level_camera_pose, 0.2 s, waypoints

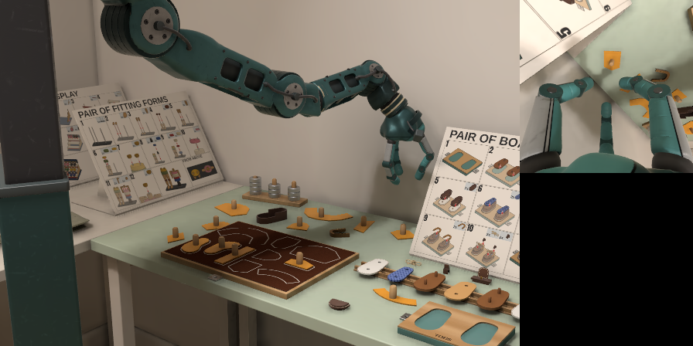R 330 438 1561, 11 99 9, -95 7 32, 46, tips 0 -31 153, 27 16 153, -27 16 152. Base. Camera 1349, 0 27 96, 100 1 0
R582609640511599509405507532046t500500500i500500500m500500500 B500500500

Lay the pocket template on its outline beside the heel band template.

R582614640511599509405507532046m500499500
